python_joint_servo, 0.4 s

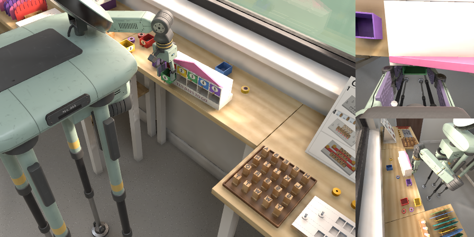R joints -79 103 59 136 63 98 113, 525 32 968, 9 0 -100, 7 -100 1, 49. Torso joints 611. Base. Camera -265 -789 1862, 51 48 -71, 70 -71 2
arm.servo_j([-1.377, 1.804, 1.030, 2.379, 1.095, 1.711, 1.970])
arm.gripper.move(0.049)
torso.move(0.611)
base.move(0.000, 0.000, 0.000)

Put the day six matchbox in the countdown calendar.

arm.servo_j([-1.377, 1.805, 1.031, 2.376, 1.099, 1.712, 1.973])
arm.gripper.move(0.059)
